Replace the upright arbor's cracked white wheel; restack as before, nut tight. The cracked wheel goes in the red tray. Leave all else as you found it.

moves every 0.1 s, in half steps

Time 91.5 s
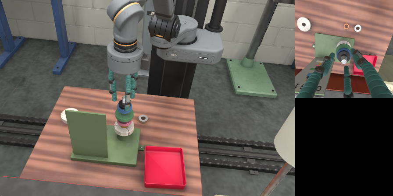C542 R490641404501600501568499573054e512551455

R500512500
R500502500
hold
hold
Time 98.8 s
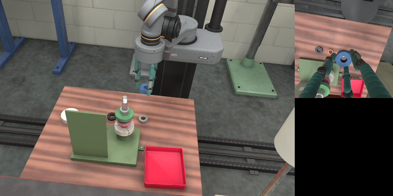C542 R509656438500600500569500573046e524543480

R506522509
R504520508
R501520506e474502491
R503522507e455504498
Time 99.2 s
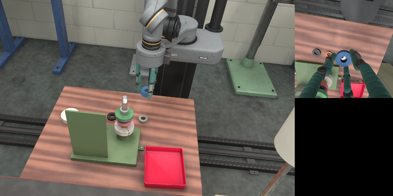C542 R510661440500600500569500573046e522543478

R505522511e461506499
R506522512e475506497
R508534513e476510485
R510552517e476520471
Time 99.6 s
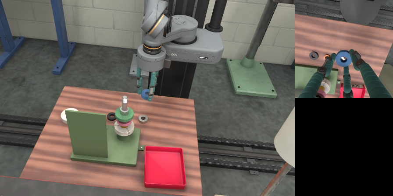C542 R511666442500600500569500573046e515545476

R509562521e482528463
R509570519e489538453
R506576512e494550447
R504564505e497546459
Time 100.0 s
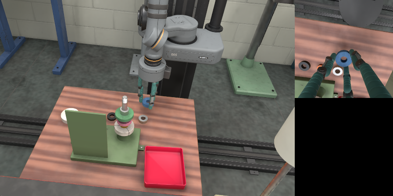C542 R514683446500600500569500573046e513553466

R500540503500500500515e500530476
R500518503e501512488
Re500502500
hold
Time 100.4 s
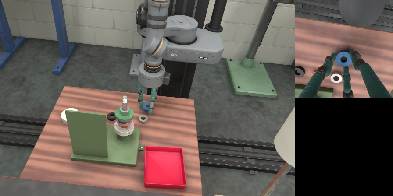C542 R514688446500600500569500573046e513557462

hold
hold
hold
hold
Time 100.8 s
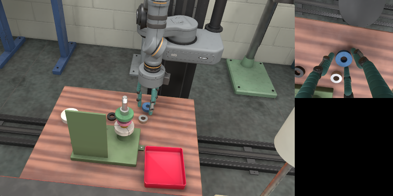C542 R514688446500600500569500573062e513557462

hold
hold
R501474498e498484530
R500446497e494472564
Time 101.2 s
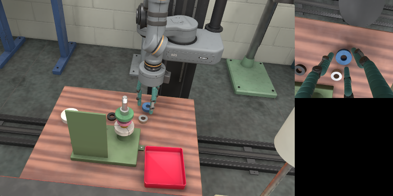C542 R514684446500600500568500573062e513556465

R496420492e490464584
R490406483501500498484e487464581
R484404471
R479406463500500500500
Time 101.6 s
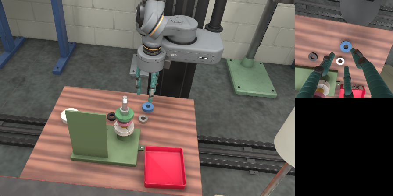C542 R511664441500600500569500573052e511548481

R479404461
R479406461
R476408454
R473414449
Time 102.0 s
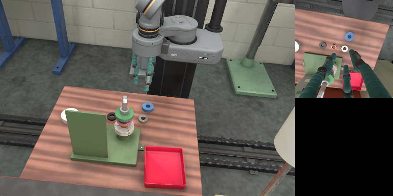C542 R506644432500600499568500573046e510546487

R466424437
R462438426
R456456417
R453474410
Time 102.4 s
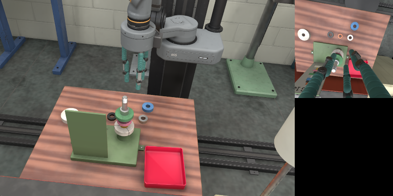C542 R497631416501600500568500573046e508548476

R454500416
R460528428
R475564455
R491588481
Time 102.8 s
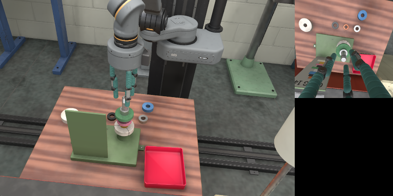C542 R491640404500600501568499573046e505554460

R498584496e488522489
R500564500497500500477
R499538502
R500514500
